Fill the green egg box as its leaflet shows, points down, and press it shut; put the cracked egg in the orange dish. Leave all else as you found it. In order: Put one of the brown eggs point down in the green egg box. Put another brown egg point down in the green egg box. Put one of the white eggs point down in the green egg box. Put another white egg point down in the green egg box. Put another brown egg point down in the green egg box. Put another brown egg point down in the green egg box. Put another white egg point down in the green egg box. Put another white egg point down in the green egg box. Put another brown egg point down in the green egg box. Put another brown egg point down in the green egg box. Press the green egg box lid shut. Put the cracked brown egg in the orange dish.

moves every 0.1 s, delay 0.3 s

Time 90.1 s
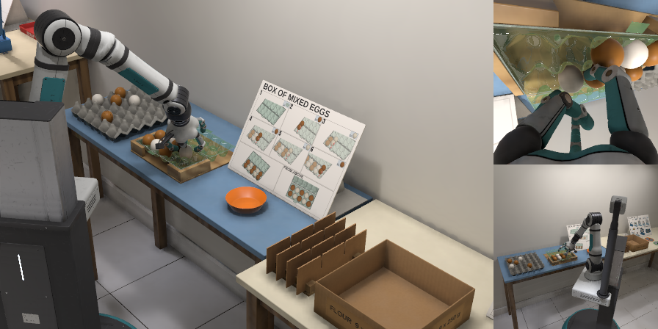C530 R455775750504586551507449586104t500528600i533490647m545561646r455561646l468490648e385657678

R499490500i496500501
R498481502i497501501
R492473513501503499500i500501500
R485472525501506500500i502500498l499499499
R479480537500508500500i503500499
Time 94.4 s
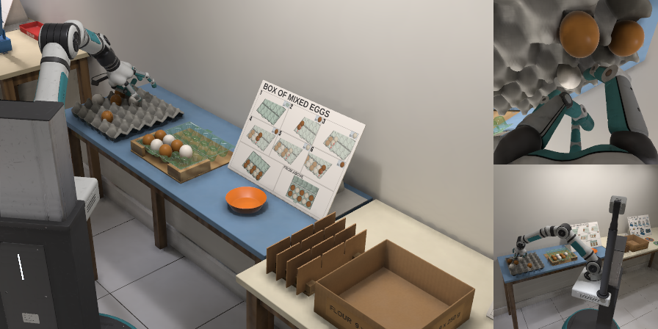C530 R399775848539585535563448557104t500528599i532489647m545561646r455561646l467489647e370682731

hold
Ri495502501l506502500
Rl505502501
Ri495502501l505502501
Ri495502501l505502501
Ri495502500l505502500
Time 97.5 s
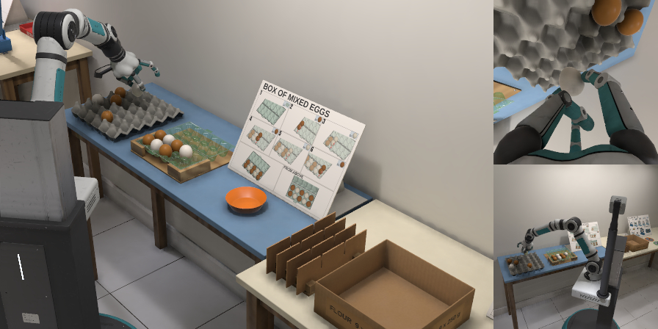C530 R405758835532585542552447567104t500528599i526492652m545561646r455561646l474492651e373667712

R522500448499491500500
R522499449499491500500
R522499449500492500500
R522499448500492500500
R522499449499491500500
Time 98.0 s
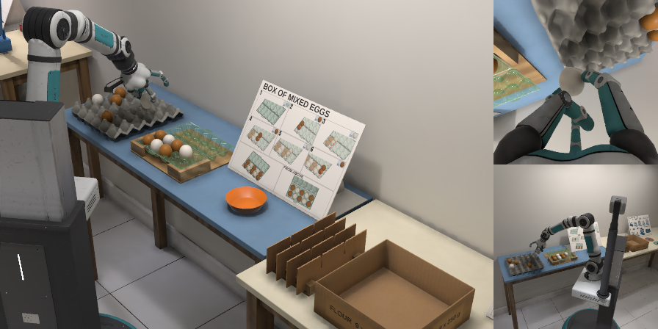C530 R418758805524585547538447576104t500528599i526492652m545561646r455561646l474492651e374657690

R521499449499491500500
R521500449499491500500
R522500449500491500500
R522500450500491500500
R522502450499491500500
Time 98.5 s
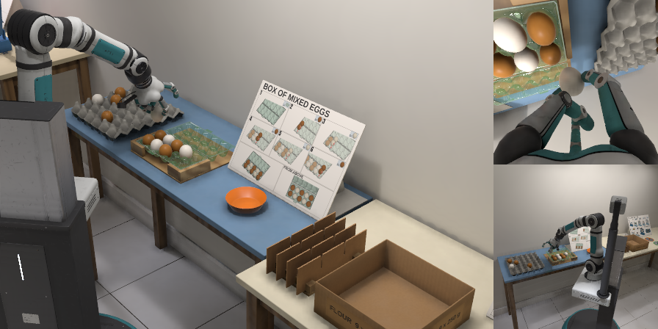C530 R430757778516585551525447581104t500528600i526492652m545561646r455561646l474492651e371654673

R521506451499492500500
R518516457499493500500
R515526466499494499500
R509532480
R503531492499499500500
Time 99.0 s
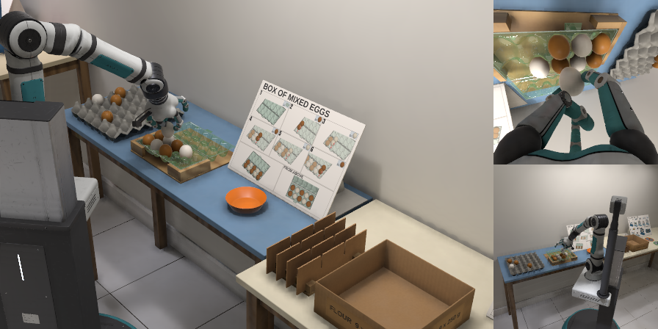C530 R442758751507584553512446584104t500528600i526492652m545561646r455561646l474492651e366654667

R501524499
R500516500
R500507499
hold
hold
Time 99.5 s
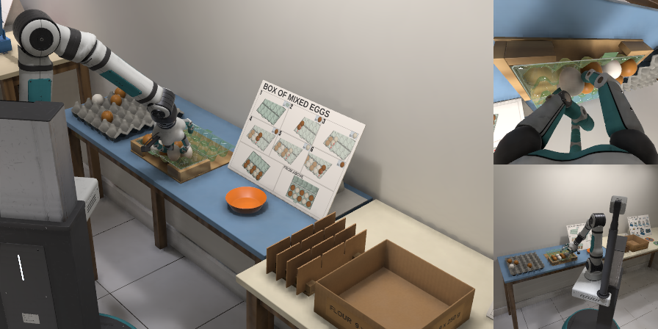C530 R446773742505585553507447584104t500528599i526492652m545561646r455561646l474492651e375655671

R500500500
Ri504499499l495498499
Ri505498499
Rl495498499
Ri504498499l495499499
Ri503499499
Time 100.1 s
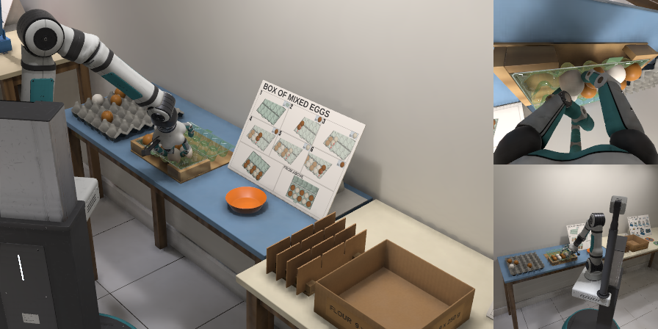C530 R446775742505585553507447585104t500528599i526492651m545561646r455561646l474491651e376655672

Ri504498499l497499498
hold
Ri502499498l500500498
Rl500500499
Ri500500498
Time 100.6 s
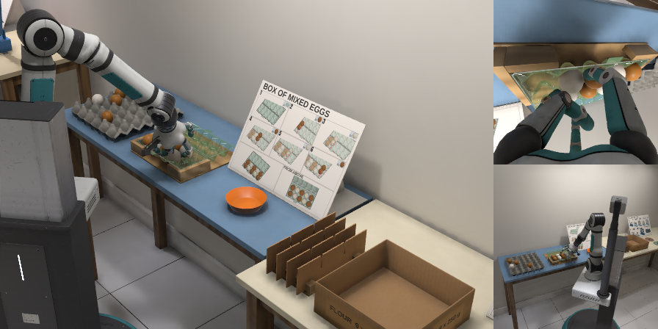C530 R446775742505585553507447585104t500528600i532490650m545561646r455561646l468489649e376655672

Ri499500498
Ri499500499
hold
Rt500500501
hold
R499500501
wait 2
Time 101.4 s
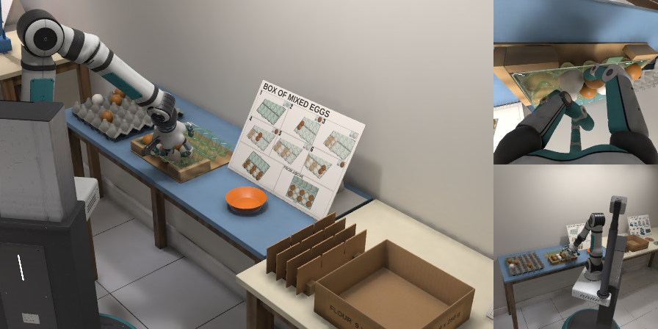C530 R446775742505585553507447585104t500528600i533489647m545561646r455561646l467489647e376655672

hold
R500490500
R498479503
R492472513500502500500
R484472525500505500500
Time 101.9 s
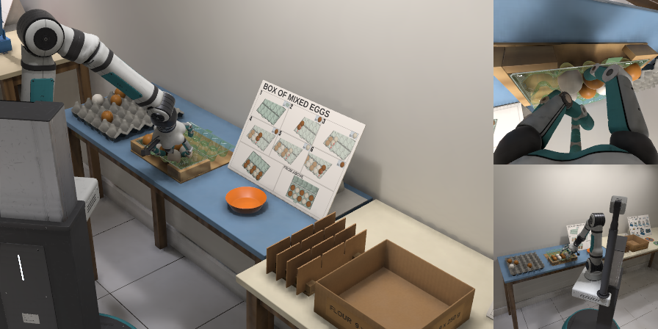C530 R446775742505585553508447585104t500528600i533489647m545561646r455561646l467489647e376655672

R478480536500507500500
R475490543500508500500t500500499
R474497546500509500500
R473499546501509501500
R473500545501509501500
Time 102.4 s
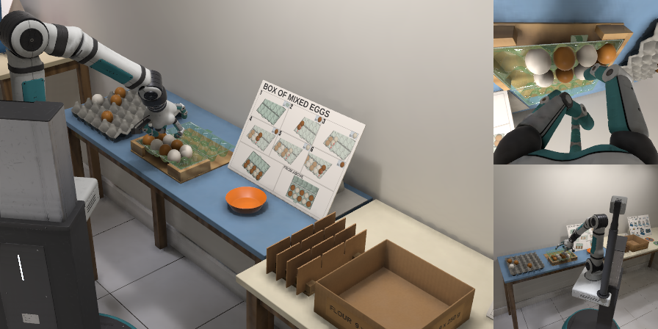C530 R440763752509585552513447584104t500528601i533489647m545561646r455561646l467489647e367654668

R475500543501509500500
R476499541501508500500
R476499540501508501500
R476499541500509501500
R475500542500509500500
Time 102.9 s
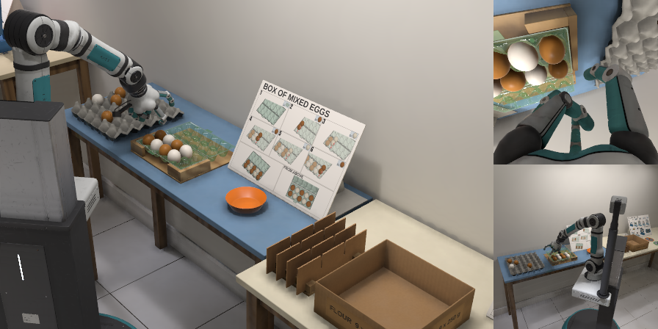C530 R426763776517585550527447581104t500528599i533489647m545561646r455561646l467489647e370654672

R474500544501509500500
R474499545501509500500
R474499545501509501500
R473499545501509501500
R473499545500509500500
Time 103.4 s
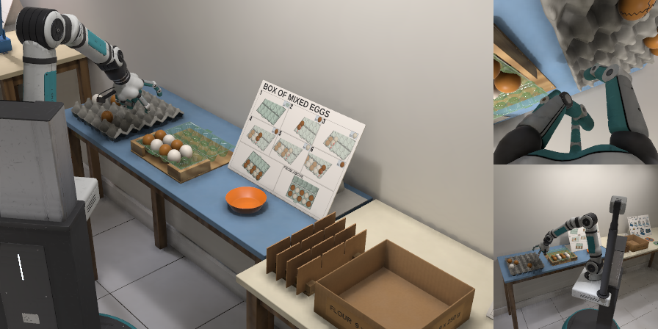C530 R412763799525585546539447576104t500528600i533489647m545561646r455561646l467489647e372656686

R473499545500509500500
R474499545501509500500
R474499545501509500500
R474501544501509500500
R476504541501508500500
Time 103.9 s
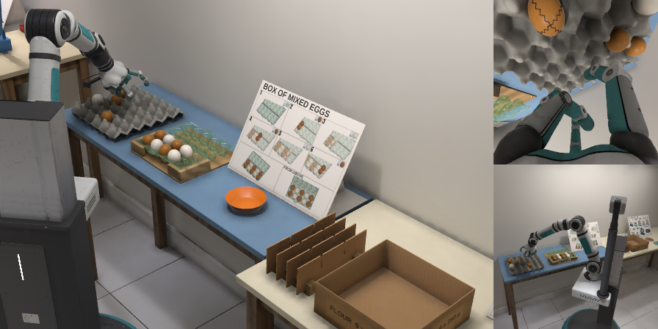C530 R397763823532585541552448568104t500528599i533489647m545561646r455561646l467489647e370664707

R481507533501506500500
R488510521501504500500
R495508510
R499503503
R500500500500500501500
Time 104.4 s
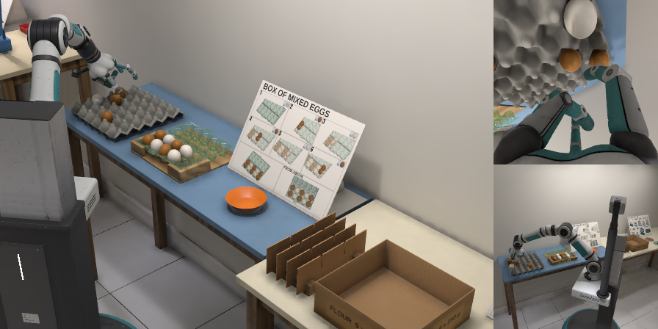C530 R382765847539585536562448558104t500528599i533489647m545561646r455561646l467489647e364677727

hold
hold
R502505498
R503512498501500500500
R502519499
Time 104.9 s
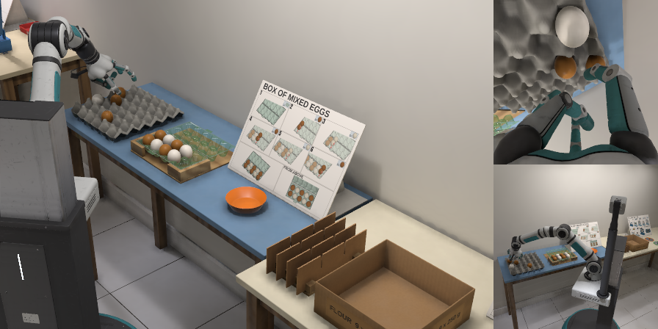C530 R381767849538585535563448558104t500528600i533489647m545561646r455561646l467489647e363681730

R502520499
R501515499
R501510499
hold
R501501499
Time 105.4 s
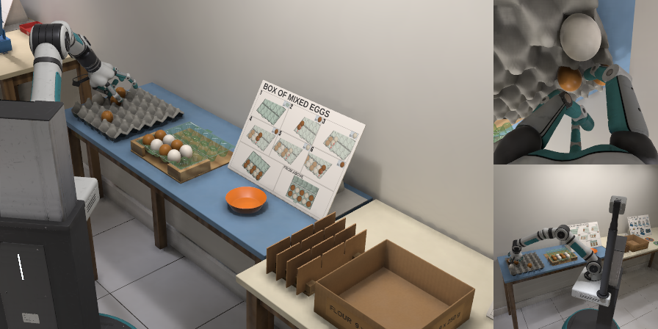C530 R382776848539585536563448557104t500528599i533489647m545561646r455561646l467489647e363682732

hold
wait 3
R501498498
hold
R501498498
hold
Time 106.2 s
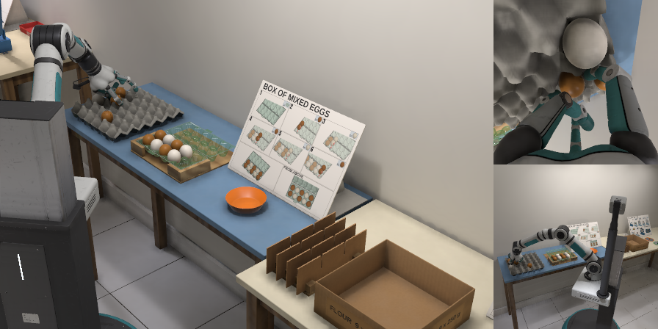C530 R382778848538585536563448557104t500528599i533489647m545561646r455561646l467489647e363683733

hold
Ri495502501l506502500
Rl505502501
Ri495502501l505502501
Ri495502501l505502501
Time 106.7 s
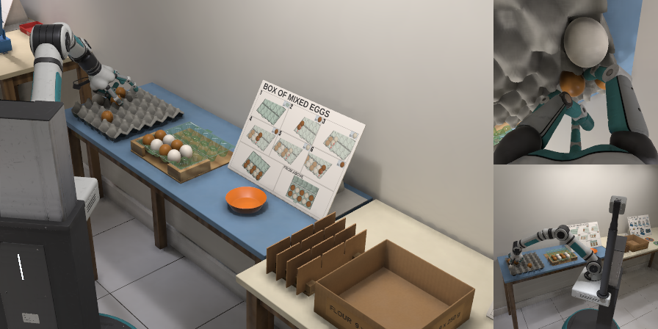C530 R382778848538585536563448557104t500528600i533489647m545561646r455561646l467489647e363683732

Ri495502500l505502500
Ri495502500l505502500
Ri495502500l506502500
Ri495501500
Ri494501500l506501500
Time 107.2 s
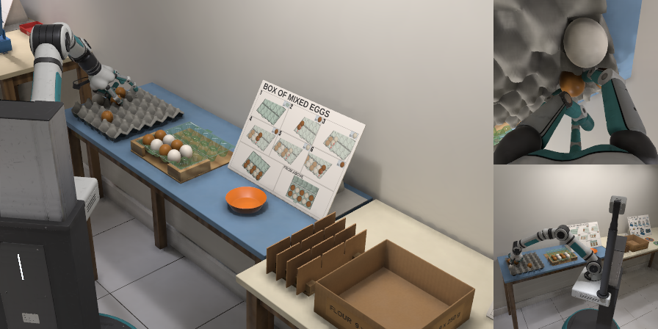C530 R382777848538585536563448557104t500528599i527491649m545561646r455561646l474492648e363683732

Ri494500500l507500499
Ri493500499
hold
R501499499
R501493499
R501485499
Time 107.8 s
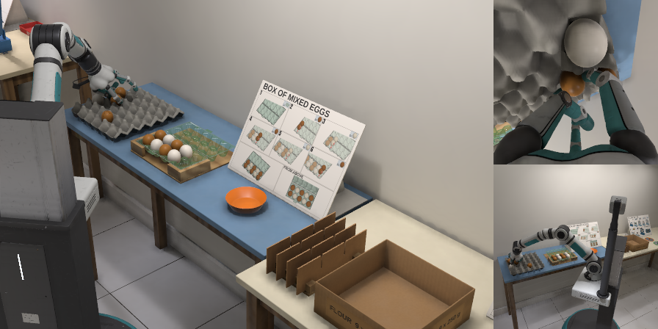C530 R382777848538585536563448557104t500528600i527491651m545561646r455561646l476492650e363683732

R501475500500500500500
R501471499
R501480499
R500492499
hold
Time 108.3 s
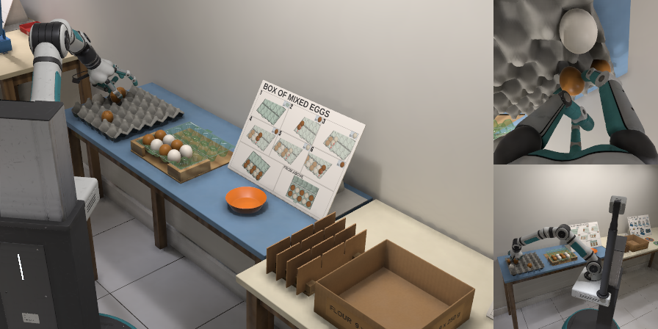C530 R382770848538585535563448558104t500528599i527491651m545561646r455561646l476492651e363681731

hold
R504492494500496499500
R509485488500493499500
R517479477500490500500
R524479467500487501500
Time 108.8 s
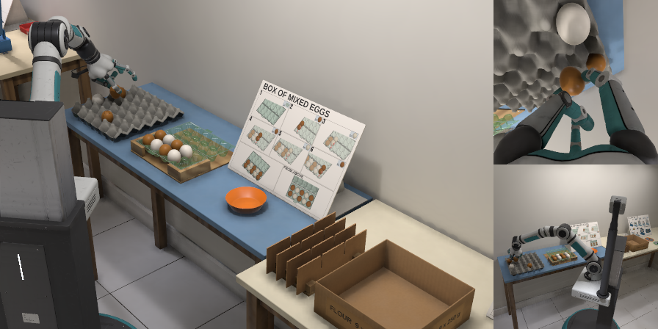C530 R382767848538585536562448558104t500528600i527491651m545561646r455561646l476492651e363680729

R529484460500488501500
R531491457500490500500
R532497457499492500500
R532498456499493500500
R532499456500493500500
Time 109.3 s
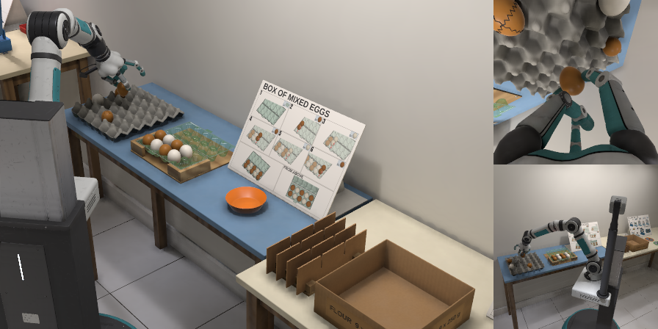C530 R394758833531585543549447569104t500528600i527491651m545561646r455561646l476492651e369667714

R532499456500493500500
R532499456499494500500
R532499456499494500500
R532499456500493500500
R532498456500493500500
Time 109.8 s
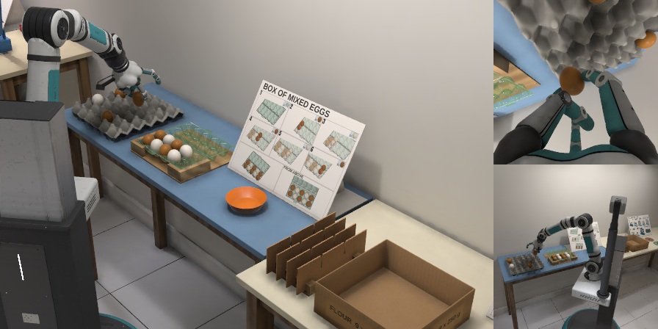C530 R411758810525585547539447575104t500528600i527491651m545561646r455561646l476492651e373659694

R531498456500493500500
R531499456500493500500
R532500456499493500500
R532499457499493499500
R532499457500493499500
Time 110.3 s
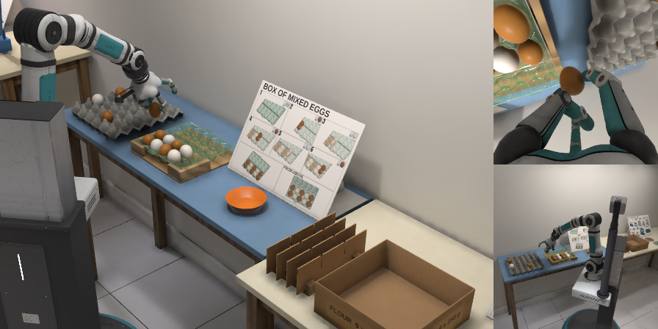C530 R428757787518585550530447579104t500528599i527491651m545561646r455561646l476492651e373655679

R531499456500493500500
R531500456499493500500
R532500457499493499500
R532502457499493499500
R530507458499493500500
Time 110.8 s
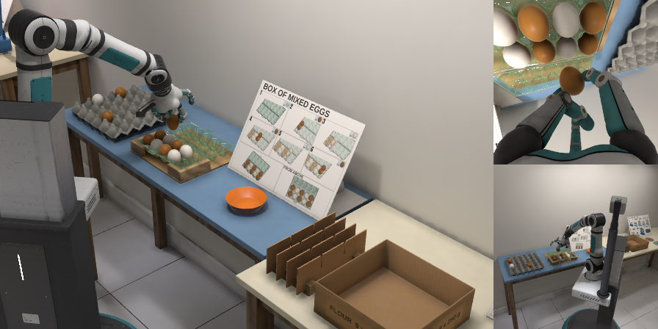C530 R446757764512585552519447582104t500528600i527491651m545561646r455561646l476492651e372655672

R526517465500494500500
R520526473500495500500
R511531484
R504529494
R500522499
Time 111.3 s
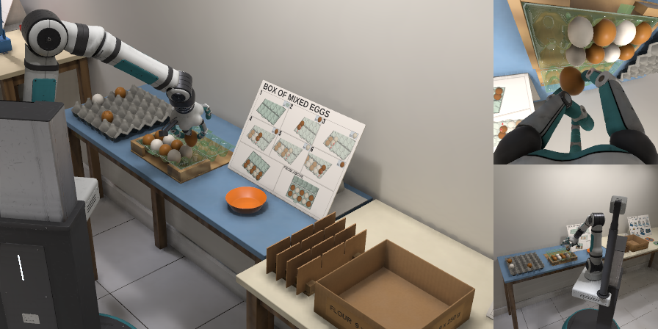C530 R461762744505584553508446584104t500528600i527491651m545561646r455561646l476492651e379655673

R499515500
R499507500
hold
hold
hold
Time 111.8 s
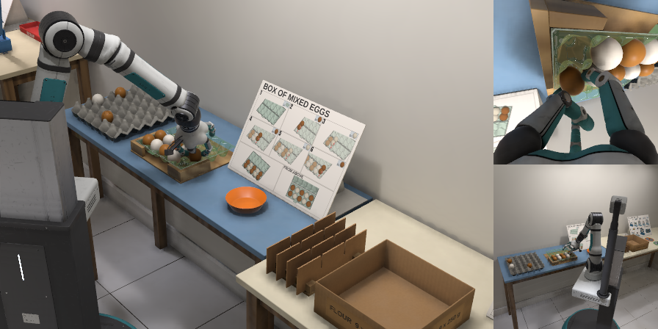C530 R463775741505585553507447584104t500528600i527491651m545561646r455561646l476492651e388657676

R500500500
hold
Ri504499500l494498500
Ri505498499l495498499
Rl495498499
Rl495499499
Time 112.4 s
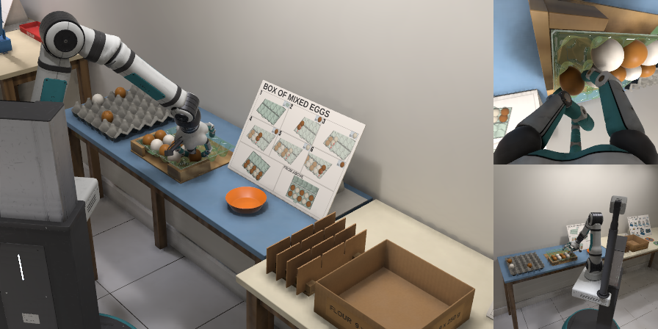C530 R463775741505585553507447585104t500528599i527491651m545561646r455561646l476492651e388657676

Ri502500499l496499499
Ri503500499l496499499
hold
Ri502499498l499499498
Rl500500498
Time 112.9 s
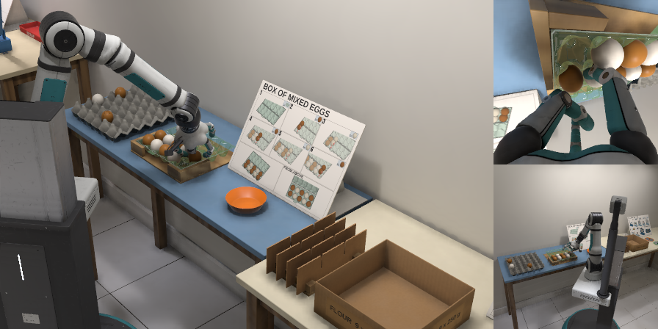C530 R463775741505585553507447585104t500528600i532489650m545561646r455561646l469490649e388657676

Ri500500498
Ri499500498
hold
Ri499500500
hold
hold
R499500500
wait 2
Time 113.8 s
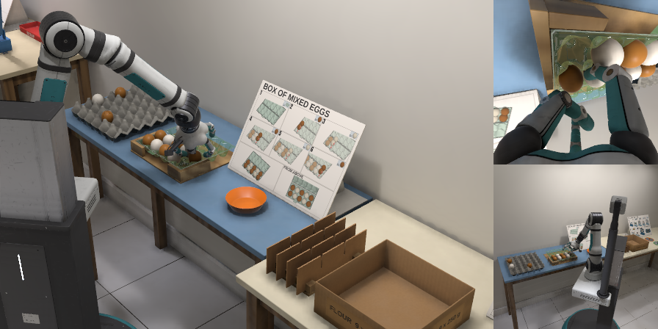C530 R463775741505585553507447585104t500528600i533489647m545561646r455561646l468489647e388657676

hold
R499489501
R498479503
R491472513500502500500
R484472526500504500500
R476481537500506500500
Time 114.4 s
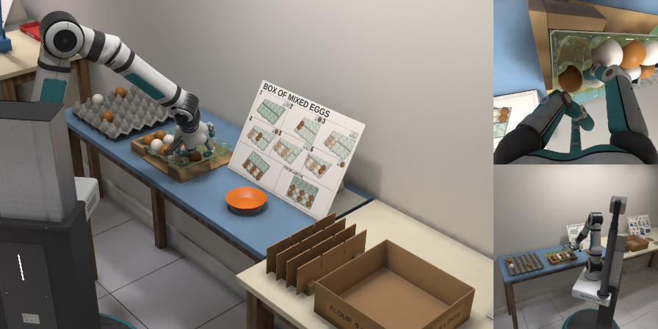C530 R463774741505585553507447585104t500528600i533489647m545561646r455561646l468489647e387657676

R473492543500507500500
R471498545500508500500
R471499545501508500500
R471499545501508500500
R472499545501507500500
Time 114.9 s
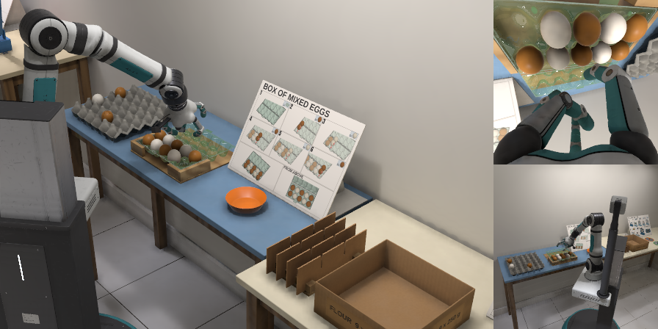C530 R454763756509585552514447584104t500528600i533489647m545561646r455561646l467489647e377655674

R472499546501507500500
R471500545501508500500
R471500545501508500500
R471499545501508501500
R472499545501508501500
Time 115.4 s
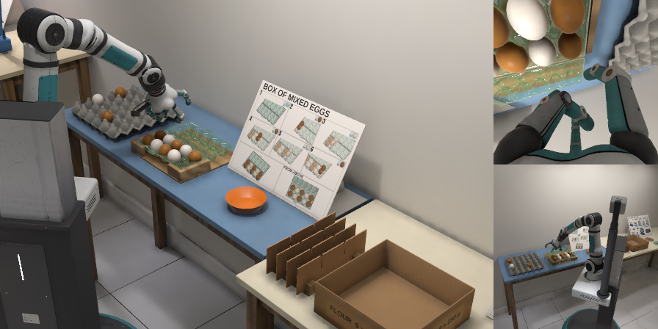C530 R438763780517585550526447581104t500528600i533489647m545561646r455561646l467489647e376656680

R472499545500508500500
R472500545500508500500
R472499545501508500500
R472499545501508500500
R471499545501507500500
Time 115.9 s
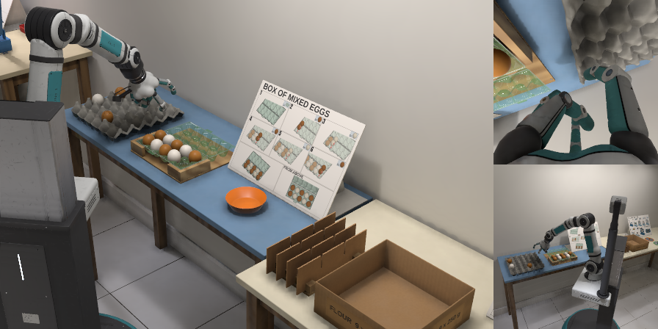C530 R422763805524585547537447576104t500528599i533489647m545561646r455561646l467489647e376659693

R472499544501507500500
R472499544501508500500
R472499545501508500500
R472499545501507500500
R472500544501507500500
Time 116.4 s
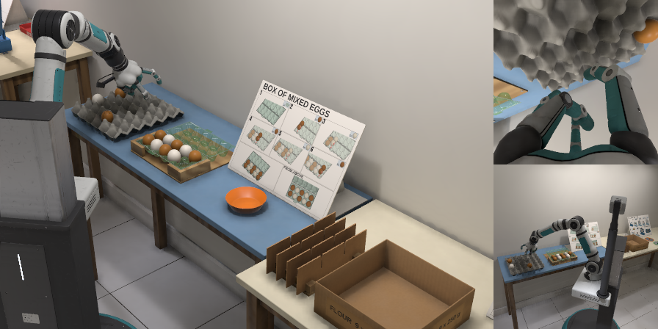C530 R406763829531585543548447570104t500528600i533489647m545561646r455561646l467489647e373666711

R472501544501507500500
R474503542501507500500
R478506537501506500500
R485508525501504500500
R491509514501502500500
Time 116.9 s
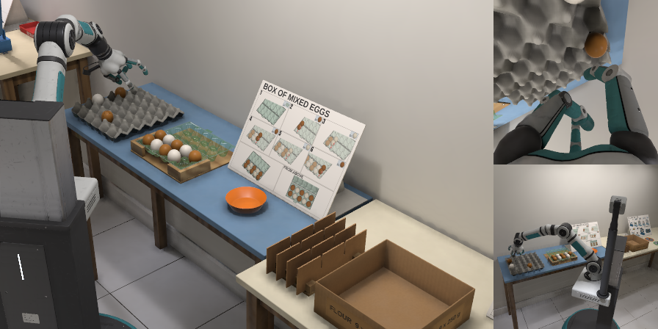C530 R390763854537585538557447562104t500528599i533489647m545561646r455561646l467489647e367682731

R497505505
hold
hold
hold
hold
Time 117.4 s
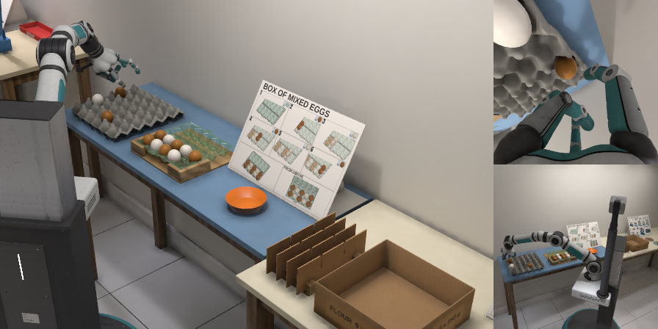C530 R382768866540584536562446558104t500528600i533489647m545561646r455561646l467489647e363697743

hold
R502498499
hold
hold
hold
R501505498500501500500
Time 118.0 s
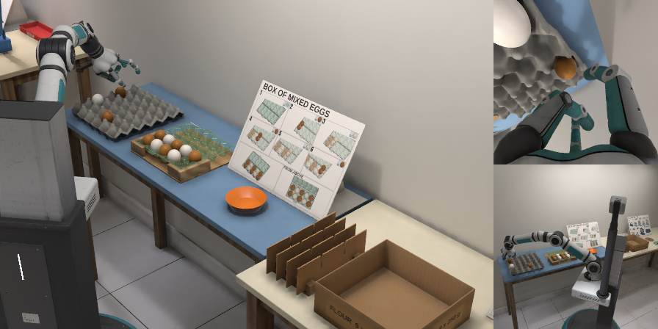C530 R382768866540584536561446558104t500528600i533489647m545561646r455561646l467489647e363696743

R502512498
R502518499500501501500
R502519499
R501516499
R500509499
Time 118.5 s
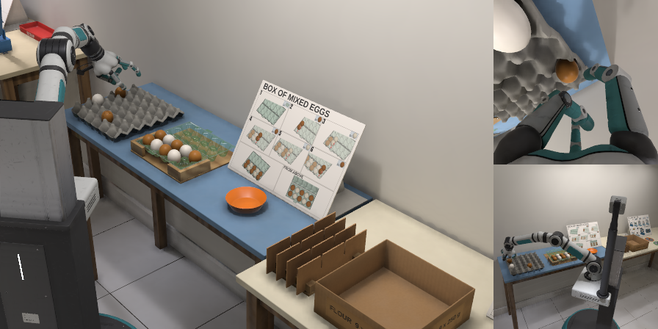C530 R383771866540584536562446557104t500528599i533489647m545561646r455561646l467489647e363697743

R500503498
hold
R501499499
hold
Ri494502500l505502501
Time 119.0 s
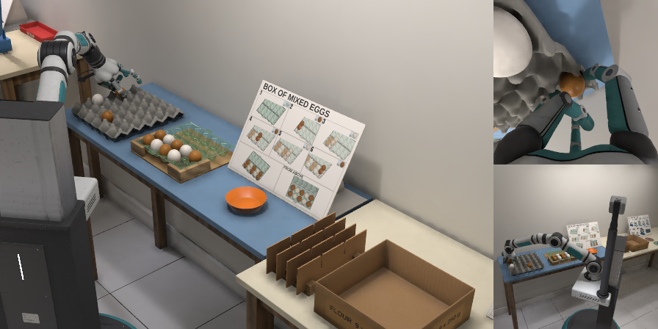C530 R383778866540585536563447557104t500528600i533489647m545561646r455561646l467489647e363699744

Ri495502501
Ri495502501l505502501
Ri495502500l505502500
Ri495502500l505501500
Ri495502500l505501500
Ri495502500l505501500
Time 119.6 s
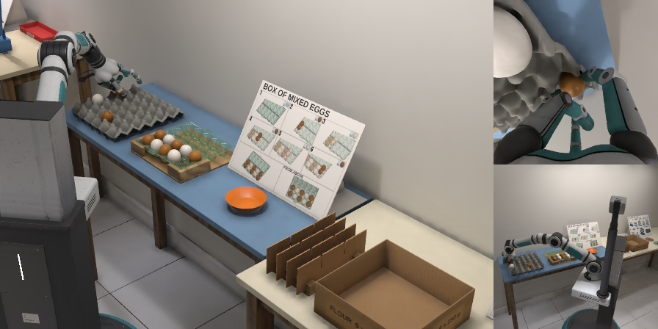C530 R383778866540585536563447557104t500528600i528491648m545561646r455561646l472491648e363699744

Ri495501500l505501500
Ri495501500l505501500
Ri494500500l506500500
Ri493500499
Rl507500499
hold
R502499499
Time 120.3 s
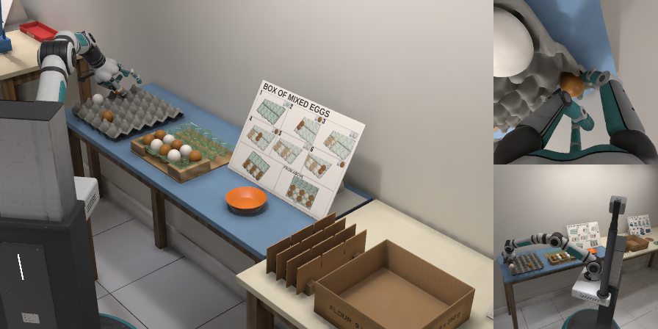C530 R383777866539585536563447557104t500528599i526492650m545561646r455561646l474492650e363699744

R501493499
R501485499
R501475499
R501471499
R500480499
hold
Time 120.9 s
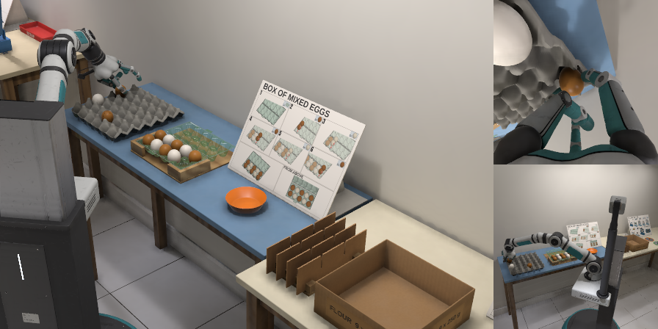C530 R383773866540585536563447557104t500528600i526491651m545561646r455561646l474491651e363698744

R501498499
hold
hold
hold
R503492493500497500500
R507484486500493500500
